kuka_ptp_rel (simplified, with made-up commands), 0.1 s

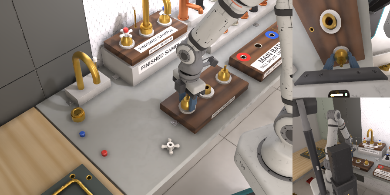R joints 58 14 137 1 30 -72, 243 -294 55, 0 1 -100, -22 98 1, 42. Torso joints 433. Base. Camera 620 414 894, -22 -67 -71, -94 34 -3

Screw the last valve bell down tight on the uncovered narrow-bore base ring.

PTP_REL {A1 0.10, A2 -0.06, A3 0.09, A4 0.03, A5 -0.07, A6 12.10}
GRIP(32.3)
